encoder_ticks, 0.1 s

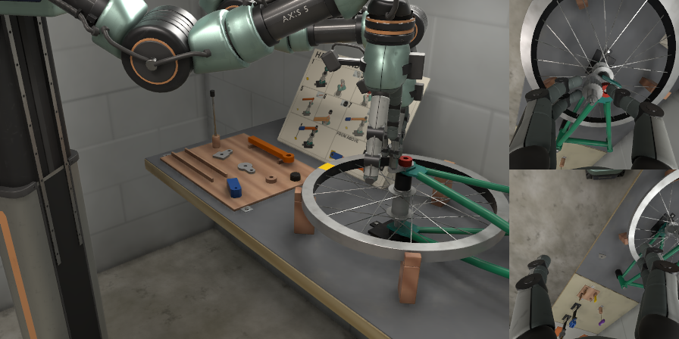R joints 47 -13 68 -9 -115 -85, 619 -137 1159, 0 0 -100, 0 100 0, 126, tips 0 -75 146, 12 74 147, -12 74 147. L joints 40 -5 56 -4 -96 -97, 621 195 1023, 0 0 -100, 17 99 1, 34, tips 0 27 145, 12 -25 147, -12 -25 146. Torso joints 930. Base. Camera 681 -831 1461, -29 85 -44, 95 32 -2
2581,1906,2823,1940,737,1083,126,0,-75,146,12,74,147,-12,74,147,2506,1993,2684,2003,956,944,34,0,27,145,12,-25,147,-12,-25,146,930,0,0,2048

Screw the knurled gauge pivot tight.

2581,1906,2823,1940,737,1083,126,0,-75,146,12,74,147,-12,74,147,2508,1993,2679,2002,956,1263,34,0,26,145,12,-24,147,-12,-25,146,930,0,0,2048
